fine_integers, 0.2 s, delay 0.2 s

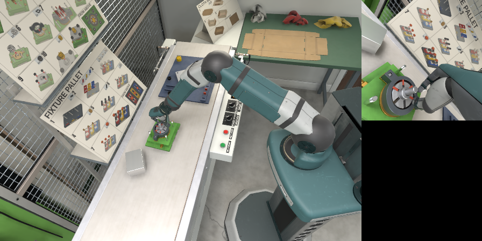R 549 -424 95, -8 -14 -99, 87 -49 0, 7, tips 15 32 124, 16 63 125, 6 44 72. Base. Camera 425 347 1077, 1 -61 -79, -98 14 -12
54923,-42429,9529,26353,15429,-2156,689,1482,3153,12413,1585,6252,12515,602,4431,7192,0,0,0

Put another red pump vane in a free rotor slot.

52031,-44560,13321,27691,13764,-1388,636,1505,3096,12383,1581,6226,12508,602,4379,7459,17,-1,-3
